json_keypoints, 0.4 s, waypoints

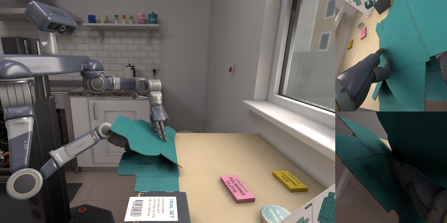R 437 72 777, 25 20 -95, 73 60 32, 30, tips 56 104 74, 27 143 97, 4 154 101, -18 145 98, -40 123 85. L 449 176 868, -10 12 -99, -64 75 16, 51, tips 31 -83 87, 25 -145 94, 5 -154 102, -10 -37 58, -21 -38 55. Base. Camera 797 -693 1231, -30 92 -26, 95 32 1
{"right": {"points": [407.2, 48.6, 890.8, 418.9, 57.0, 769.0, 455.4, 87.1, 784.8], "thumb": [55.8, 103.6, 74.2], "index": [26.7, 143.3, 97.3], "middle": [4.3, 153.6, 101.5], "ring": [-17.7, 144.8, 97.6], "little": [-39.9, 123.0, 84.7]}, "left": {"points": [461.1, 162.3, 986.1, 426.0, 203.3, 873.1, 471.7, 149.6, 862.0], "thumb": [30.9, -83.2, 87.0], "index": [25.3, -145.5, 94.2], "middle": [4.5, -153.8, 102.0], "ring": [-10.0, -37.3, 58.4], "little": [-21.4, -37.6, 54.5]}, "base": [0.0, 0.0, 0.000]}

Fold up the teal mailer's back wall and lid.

{"right": {"points": [411.4, 51.2, 876.6, 420.5, 58.2, 755.9, 446.7, 79.7, 764.1], "thumb": [55.3, 103.8, 74.9], "index": [27.7, 141.7, 98.0], "middle": [4.4, 126.3, 122.7], "ring": [-17.3, 141.2, 101.4], "little": [-40.0, 123.0, 84.7]}, "left": {"points": [462.6, 162.4, 982.7, 428.2, 202.9, 870.1, 470.3, 153.1, 858.8], "thumb": [24.0, -85.9, 89.5], "index": [34.3, -143.2, 95.6], "middle": [4.5, -153.2, 101.5], "ring": [-10.0, -36.8, 58.8], "little": [-20.8, -37.7, 54.6]}, "base": [0.2, -0.1, 0.000]}
